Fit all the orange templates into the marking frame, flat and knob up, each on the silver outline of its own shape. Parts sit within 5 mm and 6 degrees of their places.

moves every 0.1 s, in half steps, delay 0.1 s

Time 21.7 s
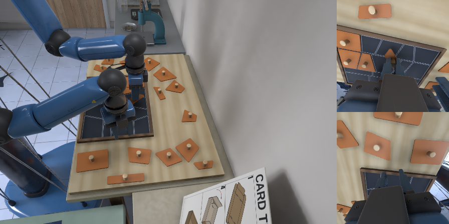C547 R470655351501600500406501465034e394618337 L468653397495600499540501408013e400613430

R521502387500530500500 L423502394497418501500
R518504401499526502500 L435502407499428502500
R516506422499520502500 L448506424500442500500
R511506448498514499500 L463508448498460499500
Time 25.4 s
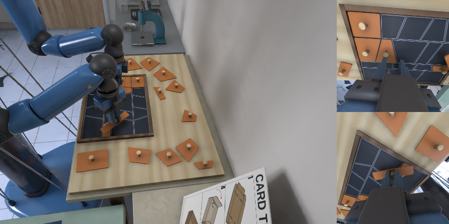C547 R458653382501600500443500418013e395618340 L456655428497600499488499401034e381618441

R459500633501444503500 L511500633501578498500
R460500631502444501500 L512500631502578496500
R462500627502446501500 L510500626502576496500
R463500619502450501500 L509500617501570498500
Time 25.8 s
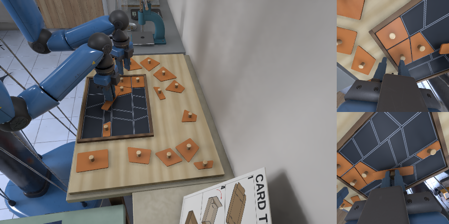C547 R448653414500600499487499401013e401616353 L458655460499600499429499429034e383618445

R471502600502458501500 L508504599503560499500
R478504578502466501500 L509506577503548499500
R485506550502478501500 L507506551501530498500
R490508528502488501500 L504508528501516498500
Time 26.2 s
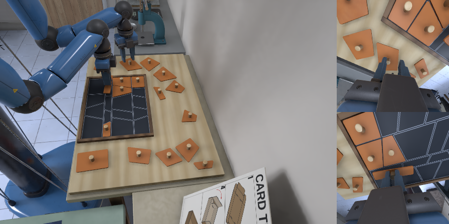C547 R443654432500600500513500401013e404612364 L460656477500600499409500459034e388617448

R495506511 L502506512502508501500
hold
R502500501 L500500500
hold
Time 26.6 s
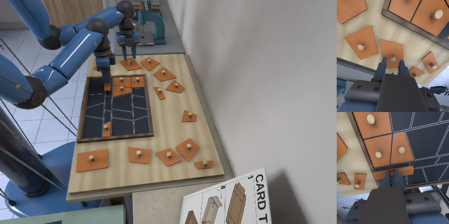C547 R442655433499600500515500401013e404612364 L460657478500600500407499462034e388617449

hold
hold
R498512499 L500512500
R498524499500498500500 L498524499
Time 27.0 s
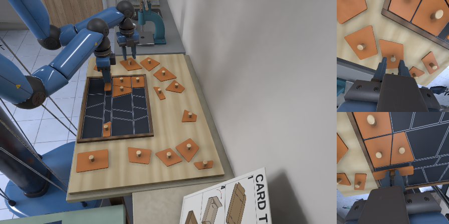C547 R442656433500600500515500401013e404612364 L460657479500600500408500462034e388617449

R498530499 L498530499
R500528500 L500528500
R501520503 L500520500
R503512503500500500521 L501512498501500498466
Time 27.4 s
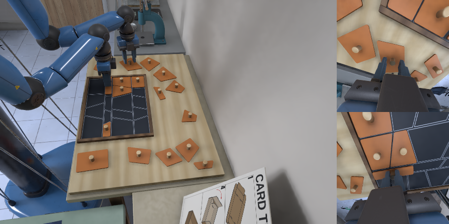C547 R442662433499600500516500401013e404612364 L460664478499600500408499462034e387617448

R503504503
hold
hold
hold
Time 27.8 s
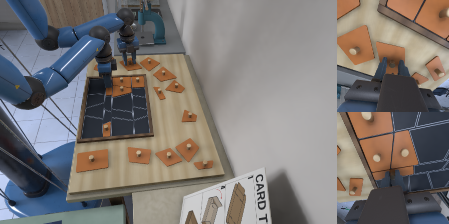C547 R442663434499600500516500401029e404612364 L460664478500600500408500462019e387617448

hold
L500498500
R498490499 L500488500
R501480498 L498474499
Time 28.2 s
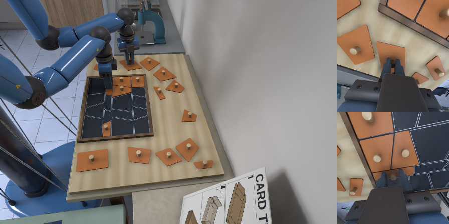C547 R442662434499600500516500401034e404612364 L460663478500600500408500462014e387617448

R507472494 L497464492500494500500
R517468485500498500500 L495460481500484500500
R540472462500494500500 L491464450499464502500
R564480440500490500500 L484472419499444502500
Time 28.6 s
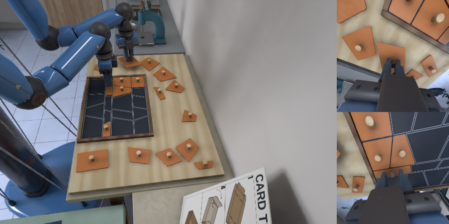C547 R445657431499600500517500401034e405612363 L459656475500600500412501453013e386617447

R582490424500486500500 L478486397500428500500
R590496414500486500500 L476496388498420499500
R590500414500486500500 L476500388498418499500
R590500416499486497500 L477500390498418499500
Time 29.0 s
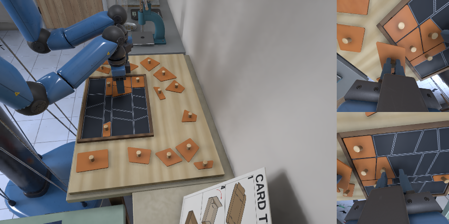C547 R463655414499600501526501404034e410613357 L455654453500600501449501414013e377618443

R591500419499486497500 L477500390498420499500
R591500419498486499500 L477500390497420501500
R591500419498486499500 L477500390496420500500
R591500419498486499500 L477500390496420498500
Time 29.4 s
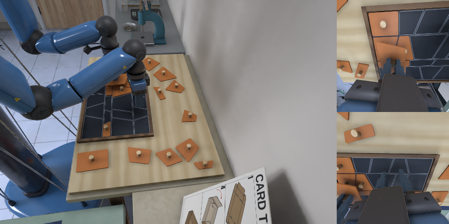C547 R483655396499600501537501407034e418611354 L449654429500600501508501400013e374618442

R591500417498486499500 L478502389498418499500
R590500416499486497500 L478502389498420499500
R589500418501486498500 L478500389497420501500
R591500419500486500500 L478498389497418501500
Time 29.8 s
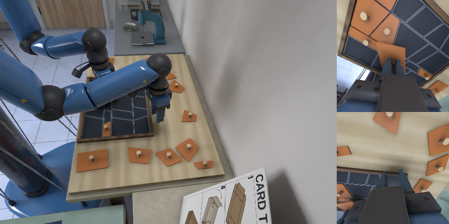C547 R503655378500600501547501412034e430607350 L444654405501600501563500423013e377618440

R593498418499486497500 L477500386498418499500
R584500425499486497500 L478502397496426498500
R568502437498488499500 L482504414496438498500
R548504457498492499500 L488506441497456501500
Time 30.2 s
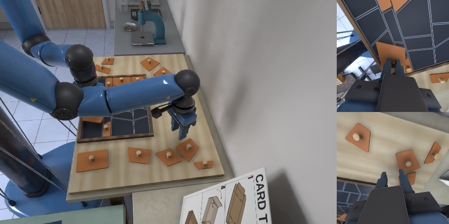C547 R522655361499600501556501417034e445598345 L439654382501600500595499470013e382617433

R527506477 L493508465497474501500
R513506490 L496506483498488499500
R505504498 L498504495500496500500
hold
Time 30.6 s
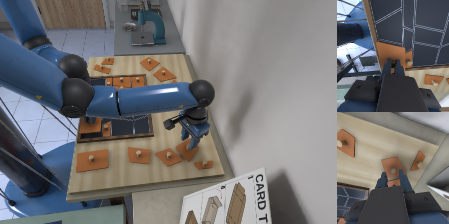C547 R527657356500600500558500418034e448595344 L438656375501600500599499487013e383617431

hold
R500500500
hold
L500500500
R499506502 L500508500
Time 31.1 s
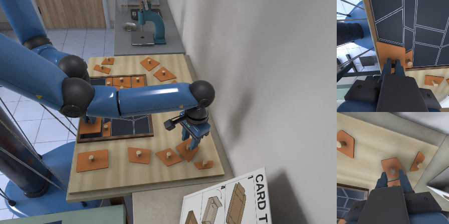C547 R527657356500600500558500418034e448595344 L438656375501600500599499487013e383617431

R499518502 L499518502
R500526500 L499526502
R500528500 L500530500
R500524500 L499524497
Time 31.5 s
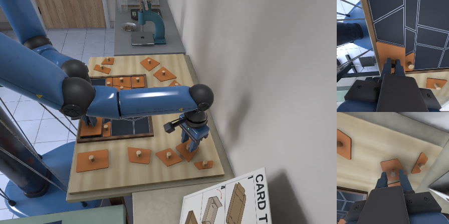C547 R527663356500600500558500418034e449595344 L438662375501600500599499487013e383617432

R500514500501498498465 L500514496500500500521
R500506500 L500506496
R500500500500500500500
hold
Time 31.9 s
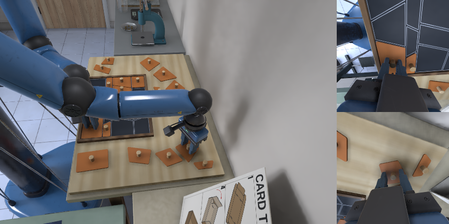C547 R527664356500600500558500419022e449595344 L438663375501600500599499487035e383617431

hold
hold
hold
R500492500 L500494500
R500480500 L500484500
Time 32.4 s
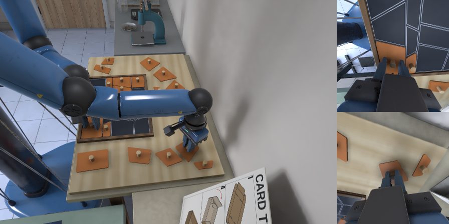C547 R527663356500600500558500419013e449595344 L438663375501600500599499487034e383617432

R495468502 L498474504500502500500
R486462507500502500500 L497470512500506500500
R464462519500506500500 L495472533500516500500
R437468536500510500500 L491476562500528500500
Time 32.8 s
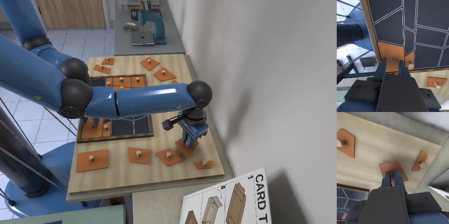C547 R524656358501600500556500417013e444598345 L437657378501600500598499481034e382617433

R410482553499512502500 L489484587500540500500
R390492564499514502500 L487494603500548500500
R382498568502518501500 L486500609500552500500
R382500568502518501500 L486502611503552499500
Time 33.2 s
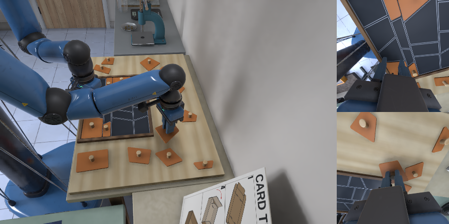C547 R502653371501600500547500412013e426609347 L435655399500600499586499449034e371618443

R382502568501516503500 L486500609503552499500
R382502568501518503500 L488500610503554499500
R382502568499518502500 L487502612502554501500
R382502568499516502500 L487502612502554501500
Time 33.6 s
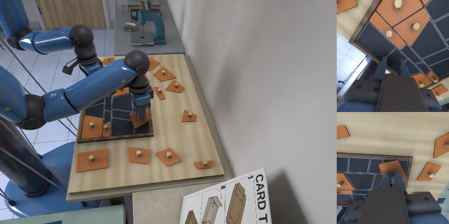C547 R476653386501600500535500406013e409615347 L432655424500600499559499419034e358617447

R382502568502516501500 L487500612503552499500
R382500568502518501500 L487500612503552499500
R385500567501518503500 L488500610503552499500
R390502564501516503500 L488500606504550500500
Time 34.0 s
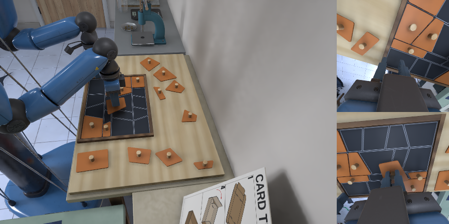C547 R451653400501600500523500403013e397617345 L429655448501600498523498403034e352616440

R405504555502514501500 L492502592504544500500
R422506545502512501500 L494506576502534501500
R445506533501508503500 L495508554502524501500
R468508519501504503500 L498508532502514501500
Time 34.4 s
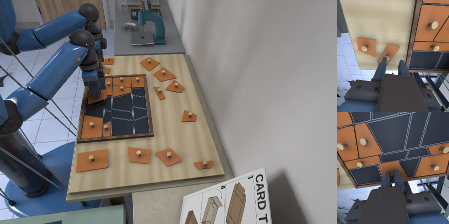C547 R434654410501600500514500401013e394618344 L427656464500600499497499400034e355616435

R485508509 L500508515502508501500
R494506504500502500500
L501502503
hold
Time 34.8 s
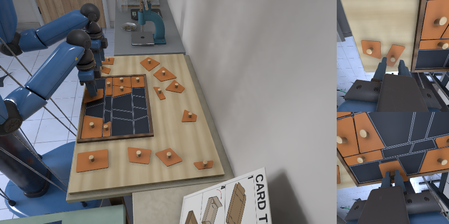C547 R432655412500600500513500401013e393618344 L427657466500600499493499400034e356617435

hold
R500502500 L500502500
R502512501 L501510498
R501522503 L501522498
R501528503 L500528500
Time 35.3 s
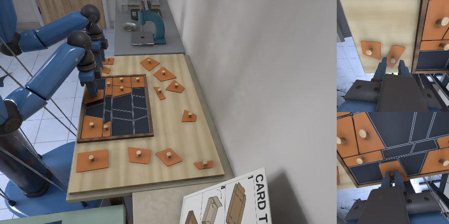C547 R432659412500600500513500401013e393618344 L427661466500600499493499400034e356617435

R499528502 L500528500
R498520499 L498520499
R496512498500500500521 L498512499501500498465
hold
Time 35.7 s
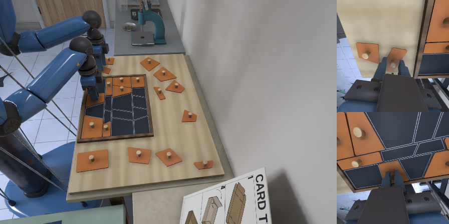C547 R432663412500600500513500401013e393618344 L427664466500600500493500400034e355616434

hold
hold
hold
hold
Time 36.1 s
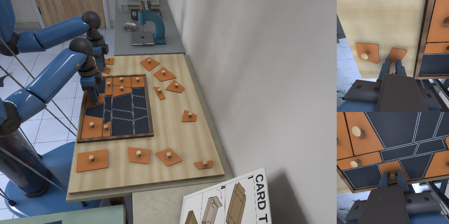C547 R432663412500600500513500401034e393618343 L427664466501600500493500400014e354616434

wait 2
R500498500 L500498500
R500490500 L500488500
R501480498 L501474498
R503470493 L503464493
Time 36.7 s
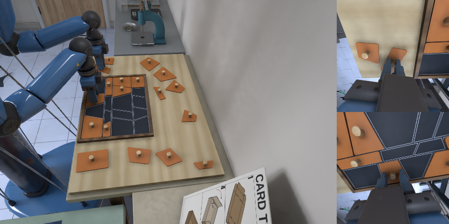C547 R432661412500600500513500401034e393618344 L427662466501600500493500400013e355616435

R503468482501498498500 L509460480499498502500
R509472454502496496500 L525464452499496502500
R515478424500496496500 L540472421500492500500
R519488399500494494500 L550486397500490500500
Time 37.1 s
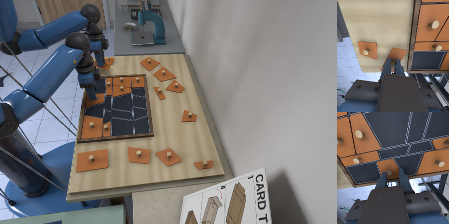C547 R433655405502600501515501401034e390618338 L431655459500600500496500400013e357617439

R522498386501494492500 L556496383498490499500
R524500382499494491500 L559500375498490499500
R524500382499494491500 L561500376498488499500
R524500382499494491500 L560500378497488501500
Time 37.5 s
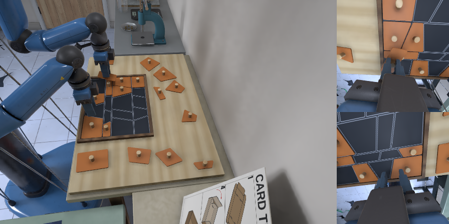C547 R438654380507600502520501402034e376617325 L443654433500600501503501400013e369618443

R523500384500492489500 L560500378497488501500
R521500387500492489500 L559500381498488499500
R521502394499494491500 L554500388498490499500
R518504410500496494500 L546502407496492498500
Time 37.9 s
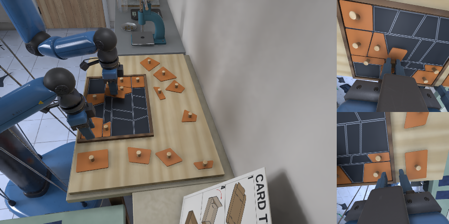C547 R443654355514599504525501403034e360613327 L456654407500600501512501401013e387617435

R514504430500496496500 L537506429498494499500
R511508455498498495500 L524508454498496499500
R506510474 L514508473
L507506490498498499500
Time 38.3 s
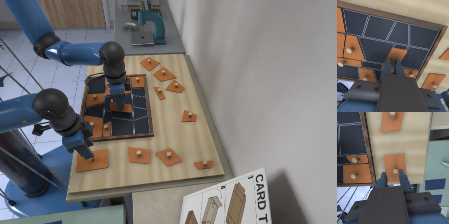C547 R445656342517598505527500404034e357613334 L463655393500600500516500401013e394615430

R502502496 L503504497
L500502500
hold
hold
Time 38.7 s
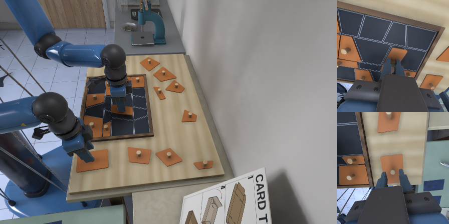C547 R446656341517598505527500404034e357613334 L463656392500600500517499401013e394615430

hold
hold
R499512502 L497510501
R501526503 L497522501
R499530502 L499528502500498500500
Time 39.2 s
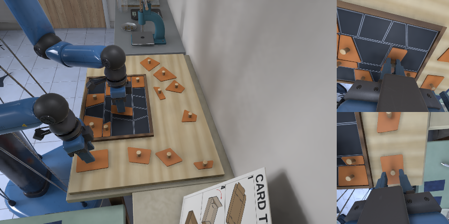C547 R446659341517598505527500404034e356613334 L463659393500600500517500401013e394615430

R499528502 L500526500
R500522500 L500520500
R500512500500498500465 L500512500500500500521
hold
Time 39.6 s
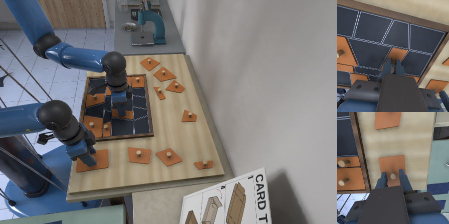C547 R446664341517598505528500404034e356612334 L463663393500600500518500402013e393615431

hold
hold
hold
hold
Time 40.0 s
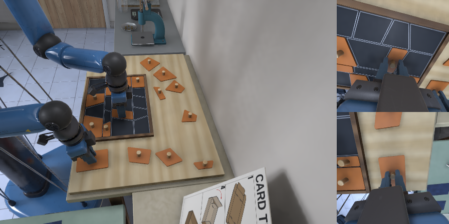C547 R446664341517598505528500404014e356612334 L463663393500600500518500402034e393615431

R500498500 L498498499
R500488500 L498490499
R500474500 L499480502
R499464508500498500500 L503472508500498500500
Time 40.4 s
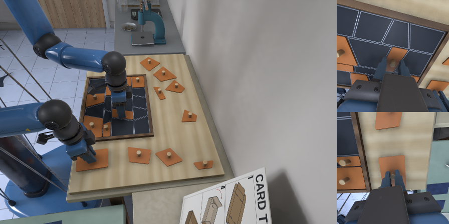C547 R446661341517598505528500404014e356612334 L463661393500600500518500402034e393615431

R495460522500490500500 L504468521500494500500
R492464551502476501500 L511472550500484500500
R485474583502462501500 L518480581500474500500
R480486609500448500500 L525490606500466500500
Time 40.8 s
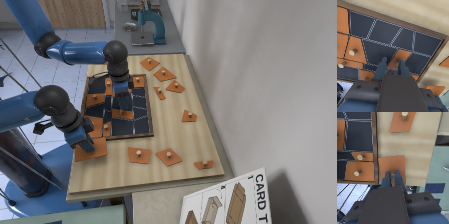C547 R444654352516598508544500410014e359613328 L465655403500600499529499404034e393615433

R478496625500440500500 L529496621502462501500
R475500631502438501500 L530498625502460501500
R474500633502438501500 L531500628502458501500
R474500633501438503500 L531500628503458499500
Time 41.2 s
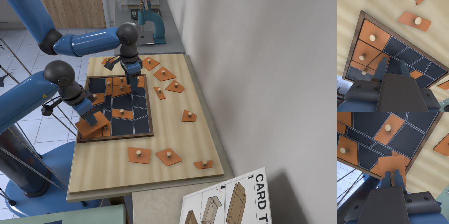C547 R438653383511598514582499443014e372616322 L472655434500600500559500420034e395615440

R474500633501438503500 L531498628503460499500
R474500633502438501500 L531498628500460500500
R474498633502438501500 L531500628500460500500
R475498626502440501500 L529500623503460499500
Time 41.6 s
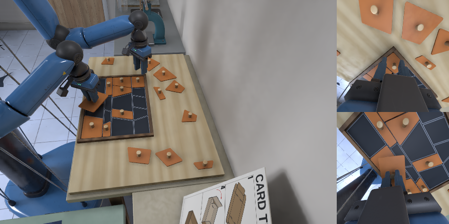C547 R433653408504598517598499480014e388618335 L478655458500600499578500438034e401613447

R479500617502444501500 L527500616503462499500
R482502599502454501500 L523500594502470501500
R485504576502464501500 L518502575502476501500
R491506548502476501500 L512506549503484499500
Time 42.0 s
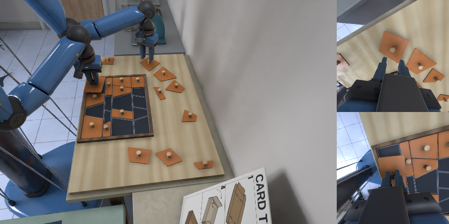C547 R429654431497598518598500518014e396617351 L483655481499600500592500460034e409610454

R495508526500486500500 L507508525501492498500
R497506512500494500500 L502504510
R498502504
L500500500
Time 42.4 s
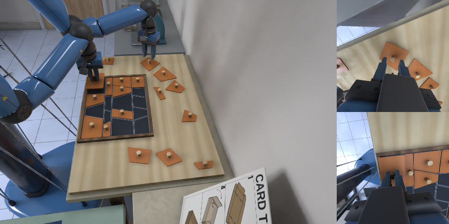C547 R428655434496598517598500522014e397616354 L484656483500600500592500462034e410609456

hold
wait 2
R503512499 L501512498
R503524499500498500500 L502526496
R503530499 L499532497
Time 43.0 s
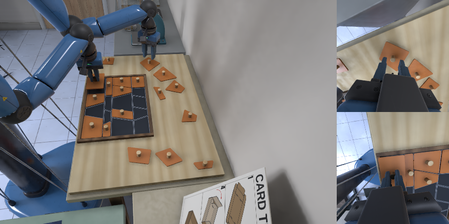C547 R429657434496598517598500522014e397616353 L484658483500600500592500462034e409609456

R503528499 L500530500
R500520500 L500522500
R497512501500500500521 L500512500500500500465
hold
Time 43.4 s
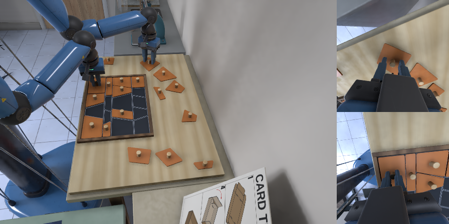C547 R429662434496598517597500523014e396616352 L484664483500600500592500462034e409609455

hold
hold
R500502500
hold
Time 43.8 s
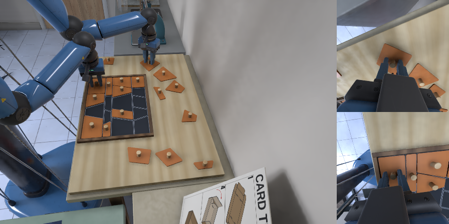C547 R429663434496598517597500523035e396616352 L484665483500600500592500462015e409609455

hold
hold
R500496500 L500498500
R500490500 L500488500
R500480500 L501474498
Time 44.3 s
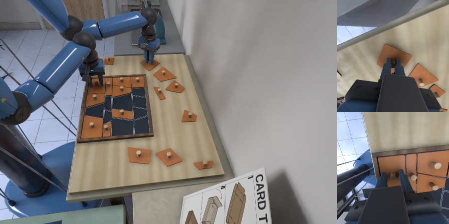C547 R429662433496598517597500523035e396616352 L484664483500600500592500462014e409609456

R504472495500502500500 L498464490500504500500
R510470482 L496458479500512500500
R527472457498506499500 L491464449500532500500
R542480431496510498500 L487474418502552501500
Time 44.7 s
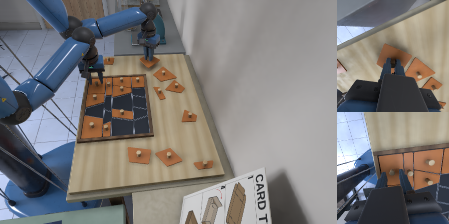C547 R431656431496598517598500521035e396617351 L484656479500600500589500455014e408610453

R555490410494514500500 L480486392502568501500
R564496399494516500500 L479494376499578502500
R566500395494514500500 L476500371499582502500
R566502395492514499500 L476502371499582502500
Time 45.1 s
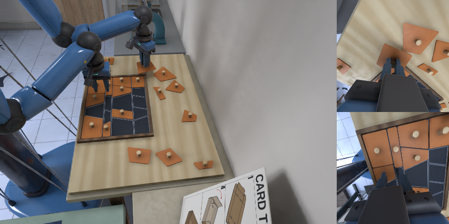C547 R443654411498599514599501511035e395618343 L479654455500600501554501416013e401614444

R568502396492516499500 L478502371497582501500
R568502394492516499500 L478500371497582501500
R568500394492516499500 L478500371499582502500
R567500394492516499500 L478502371499584502500
